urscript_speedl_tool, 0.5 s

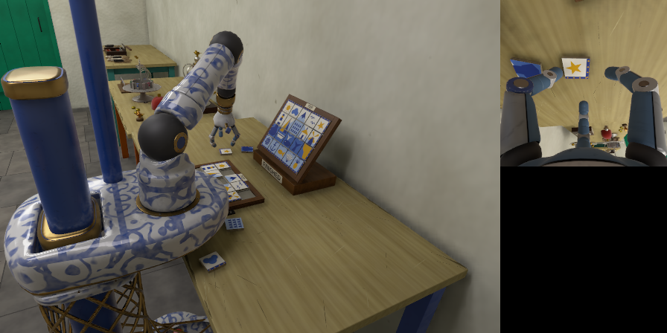R -95 561 1297, -7 97 23, -96 -13 25, 72, tips 0 -44 147, 39 22 147, -38 22 146. Base. Camera 626, 2 47 88, 100 -4 0

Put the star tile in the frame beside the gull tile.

speedl(in_tool([-0.042, -0.003, 0.030, 0.01, 0.00, 0.03]), a=5)
rq_move(126)
set_thumb([0.000, 0.000, 0.000])
set_index([0.000, 0.000, 0.000])
set_middle([0.000, 0.000, 0.000])
set_base([0.000, 0.000, 0.000])
